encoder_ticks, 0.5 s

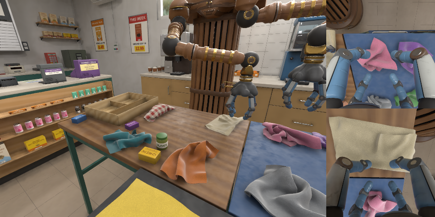R joints -17 69 -98 87 66 -82 -26, 399 326 66, 5 0 -100, -70 72 -4, 71, tips 0 -46 179, 45 0 179, 0 45 179, -45 0 179. L joints 103 93 -114 128 77 -69 -19, 380 557 159, 0 0 -100, -71 71 0, 79, tips 0 49 179, 49 0 179, 0 -49 179, -49 0 179. Torso joints 436. Base. Camera 1256 401 391, -77 -53 -36, -56 83 -2
1850,2831,933,3037,2796,1114,1747,71,0,-46,179,45,0,179,0,45,179,-45,0,179,3221,3109,747,3500,2924,1266,1834,79,0,49,179,49,0,179,0,-49,179,-49,0,179,436,0,0,2048

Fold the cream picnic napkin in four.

1809,2862,885,3193,2698,997,1988,77,0,-48,179,48,0,179,0,48,179,-48,0,179,3220,3109,748,3500,2924,1266,1834,79,0,49,179,49,0,179,0,-49,179,-49,0,179,436,0,0,2048
